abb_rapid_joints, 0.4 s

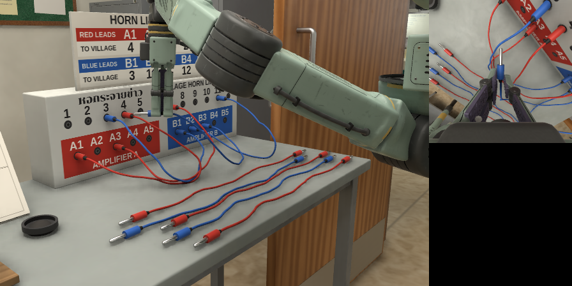R joints -66 113 71 91 -111 -107 -77, 702 139 169, 3 4 -100, 71 -71 -1, 12. Torso joints 547. Base. Camera 31 767 324, 62 -74 -25, -77 -64 -1
MoveAbsJ [-65.8,112.8,71.1,91.0,-111.0,-106.6,-76.9], vmax, fine, tool0;
g_MoveTo 12.3;
Set_torso [547.0];
Set_base [0.0,0.0,0.0];

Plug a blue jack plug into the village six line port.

MoveAbsJ [-58.8,112.5,71.3,88.3,-109.8,-106.3,-63.0], vmax, fine, tool0;
g_MoveTo 0.5;
